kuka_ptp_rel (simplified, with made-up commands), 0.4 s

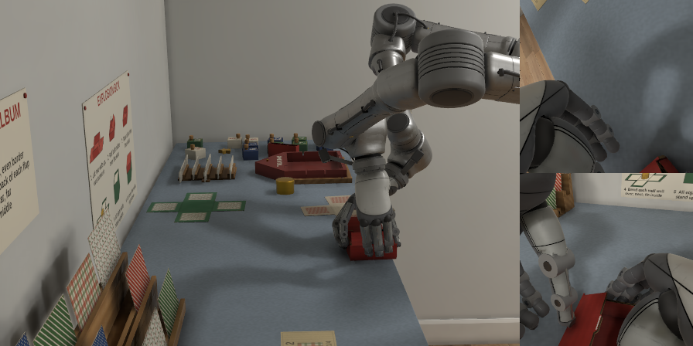R joints 101 43 -111 120 -155 44 -30, 550 12 28, 0 56 -83, 100 0 0, 91, tips 9 -7 133, 25 100 135, 6 101 135, -11 102 131. L joints 101 38 -107 89 -74 81 -31, 550 76 44, -15 -32 -93, 0 -95 33, 23, tips 15 -27 136, 25 -67 135, 6 -67 135, -11 -68 131. Torso joints 623. Base. Camera 737 1537 591, 2 -97 -26, -100 -2 -3

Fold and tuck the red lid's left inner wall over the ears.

R: PTP_REL {A1 -0.08, A2 0.08, A3 0.00, A4 0.04, A5 -0.12, A6 -0.02, A7 0.02}
R: GRIP(76.1)
R: SET_ring({ring_x -0.1, ring_y -1.2, ring_z -0.2})
L: PTP_REL {A1 -8.69, A2 13.61, A3 5.74, A4 10.51, A5 -4.39, A6 -20.31, A7 0.55}
L: GRIP(27.5)
L: SET_thumb({thumb_x 1.2, thumb_y -6.0, thumb_z -0.8})
